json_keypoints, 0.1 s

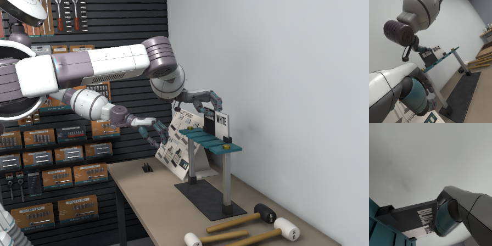R 817 19 365, 12 -83 -54, 88 -16 45, 1, tips 10 46 151, 29 62 152, 6 73 158. L 646 258 203, 43 -37 -82, -63 53 -57, 20, tips 22 -38 153, 30 -78 155, 6 -78 155. Base. Camera 114 -1455 693, 35 91 -22, 93 -37 -4
{"right": {"points": [802.3, 118.8, 429.4, 807.3, 20.4, 360.2, 825.9, 16.9, 369.7], "thumb": [10.4, 46.0, 151.4], "index": [28.8, 61.6, 152.0], "middle": [6.3, 73.4, 157.7]}, "left": {"points": [593.8, 302.4, 301.2, 633.2, 268.5, 191.2, 658.3, 247.6, 213.9], "thumb": [21.5, -38.0, 153.0], "index": [30.2, -78.0, 155.0], "middle": [5.9, -78.4, 154.5]}, "base": [0.0, 0.0, 0.000]}

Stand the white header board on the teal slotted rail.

{"right": {"points": [802.4, 118.8, 429.4, 807.9, 20.2, 360.4, 825.4, 16.9, 369.5], "thumb": [10.4, 44.9, 151.4], "index": [28.9, 62.7, 152.0], "middle": [6.3, 74.5, 157.7]}, "left": {"points": [593.9, 302.6, 301.5, 633.4, 268.6, 191.6, 658.3, 247.8, 214.1], "thumb": [21.5, -37.9, 153.0], "index": [30.2, -78.7, 154.6]}, "base": [0.0, -0.1, 0.000]}
